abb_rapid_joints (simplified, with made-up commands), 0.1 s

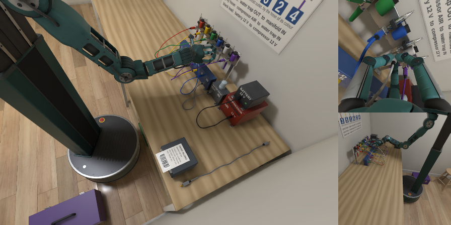R joints -21 27 79 47 -62 20, 661 320 932, 86 48 -17, 49 -72 49, 5, tips 0 -11 152, 9 5 152, -9 5 152. Torso joints 625. Base. Camera 441 -419 1432, 3 55 -84, 99 9 9
MoveAbsJ [-20.9,26.7,78.7,47.4,-61.8,20.4], v10, fine, tool0;
g_MoveTo 4.5;
Set_thumb [0.0,-10.9,151.6];
Set_index [8.6,5.0,152.1];
Set_middle [-9.4,5.4,152.2];
Set_torso [625.1];
Set_base [0.0,0.0,0.0];

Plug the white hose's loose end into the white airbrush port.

MoveAbsJ [-21.1,28.3,76.0,47.7,-61.0,19.6], v150, fine, tool0;
g_MoveTo 51.9;
Set_thumb [0.0,25.4,122.6];
Set_index [-34.2,-19.3,103.8];
Set_middle [33.6,-19.0,103.9];
